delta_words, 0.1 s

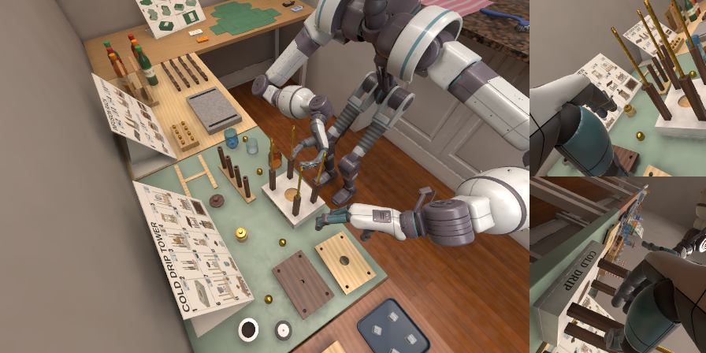R 102 742 594, -79 20 -58, 59 0 -81, 34, tips 21 30 153, 30 85 154, 6 85 154. L 199 682 290, -34 94 7, 92 34 -20, 119, tips 22 14 152, 30 -130 154, 6 -130 154. Base. Camera 861, -3 82 58, 100 4 0

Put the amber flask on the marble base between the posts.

R right 3 up 3 away 2 tipaway 0 open 1t500499500i500500500m500500500 L right 0i500500500m500500500 B500500500
